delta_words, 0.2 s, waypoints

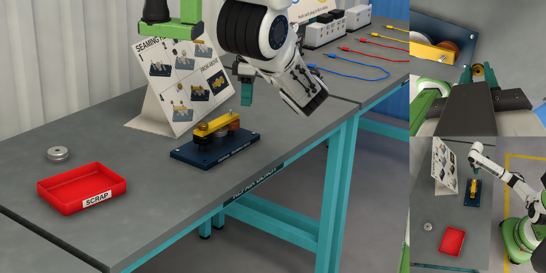R 136 691 1708, 0 100 0, 20 0 98, 29. Base. Camera 797, 1 43 90, 100 -1 0

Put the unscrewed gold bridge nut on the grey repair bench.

R right 9 down 17 away 12 cw 27 close 8 B500500500
